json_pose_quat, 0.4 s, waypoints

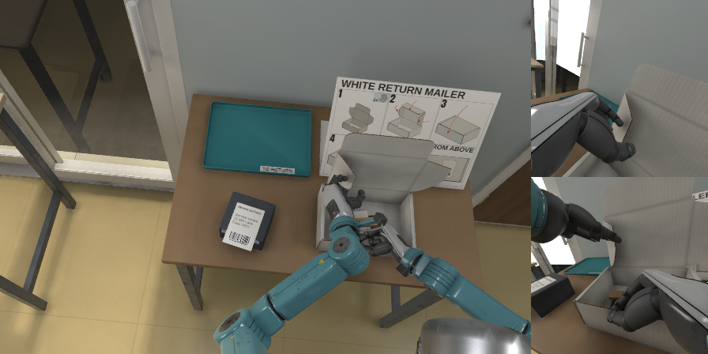R 460 27 873, -3 77 -64, 100 4 0, 0, tips 16 35 124, 17 49 125, 6 45 63. L 562 67 983, 69 -50 -52, -60 -80 -2, 22, tips 15 -21 124, 15 -72 125, 6 -43 74. Base. Camera 45 277 1997, 45 0 -89, 12 -99 6
{"right": {"position": [0.460, 0.027, 0.873], "rotation": [0.305, -0.626, -0.654, -0.294], "gripper": 0.000, "thumb": [0.016, 0.035, 0.124], "index": [0.017, 0.049, 0.125], "middle": [0.006, 0.045, 0.063]}, "left": {"position": [0.562, 0.067, 0.983], "rotation": [0.147, 0.827, -0.280, 0.465], "gripper": 0.022, "thumb": [0.015, -0.021, 0.124], "index": [0.015, -0.072, 0.125], "middle": [0.006, -0.043, 0.074]}, "base": [0.000, 0.000, 0.000]}

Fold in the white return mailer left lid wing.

{"right": {"position": [0.458, 0.026, 0.875], "rotation": [0.305, -0.628, -0.654, -0.291], "gripper": 0.003, "thumb": [0.017, 0.030, 0.123], "index": [0.016, 0.057, 0.125], "middle": [0.006, 0.045, 0.065]}, "left": {"position": [0.506, 0.113, 0.973], "rotation": [0.202, 0.784, -0.411, 0.420], "gripper": 0.014, "thumb": [0.015, -0.025, 0.124], "index": [0.015, -0.069, 0.125]}}
